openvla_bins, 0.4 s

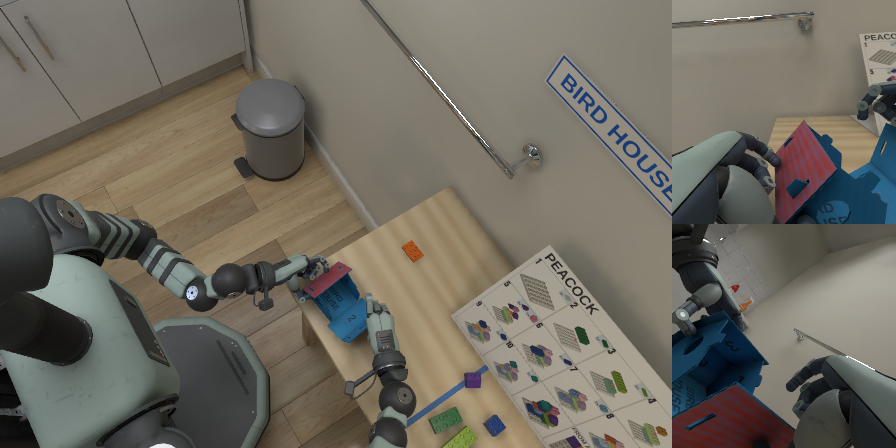R 70 184 1069, -14 -33 93, -8 -94 -34, 36, tips 12 6 94, 13 72 96, 5 37 63, -8 34 55. L -37 133 1109, 67 54 51, -55 82 -15, 36, tips 13 -6 94, 12 -73 95, 5 -37 63, -8 -34 56. Base. Camera 1135, 6 -38 -92

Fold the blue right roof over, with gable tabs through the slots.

105 94 121 157 124 131 114 128 128 128 128 128 128 128 128 128 128 128 128 128 128 128 128 128 128 114 128 128 128 128 128 128 128 128 128 128 128 128 128 128 128
